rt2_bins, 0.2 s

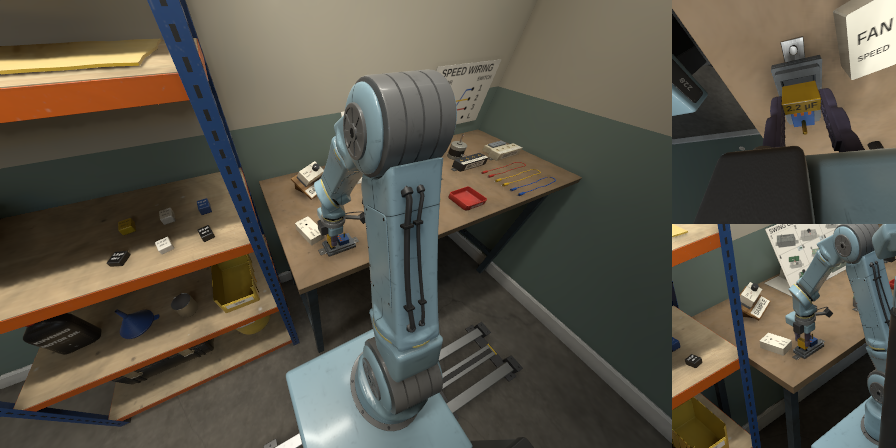R 431 -30 57, -1 1 -100, 100 0 -1, 35. Camera 14 151 595, 64 -29 -71, -42 -91 0

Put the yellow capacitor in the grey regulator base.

0 128 128 127 128 128 128 171
